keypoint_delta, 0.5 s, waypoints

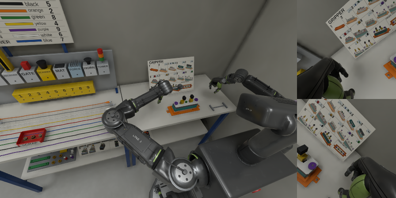R 524 636 730, 2 100 -1, -40 2 92, 20, tips 16 23 124, 15 71 125, 7 44 74, -10 40 66, -21 39 60. L 101 637 606, 1 100 0, 28 -1 -96, 19, tips 16 -23 124, 15 -71 126, 7 -43 74, -10 -40 66, -21 -40 59. Base. Camera 815, 5 72 69, 100 -7 0

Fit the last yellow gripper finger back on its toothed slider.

R561501514496500504497500494t500500500i500499500m500500500r500500500l500500499 L500500500502499496499499505t500500500i500500500m500500500r500500500l500500499 B500500500
